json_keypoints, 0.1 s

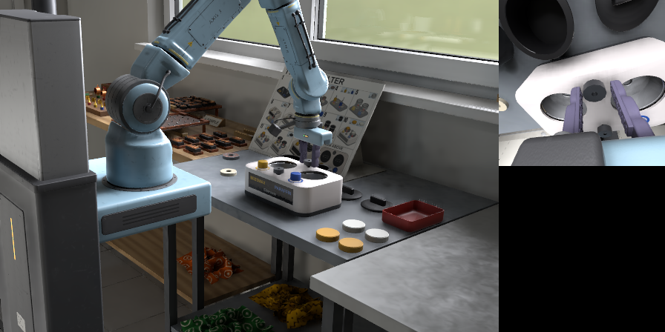R 508 -67 99, 1 1 -100, -5 -100 -1, 34. Base. Camera -598 -1191 556, 61 74 -29, 78 -63 2
{"arm": {"points": [506.7, -68.1, 218.6, 509.1, -40.3, 98.9, 506.5, -94.3, 98.5]}, "base": [0.0, 0.0, 0.000]}

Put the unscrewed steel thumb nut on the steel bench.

{"arm": {"points": [514.9, -70.1, 218.7, 530.2, -46.1, 99.0, 501.3, -91.9, 98.4]}}
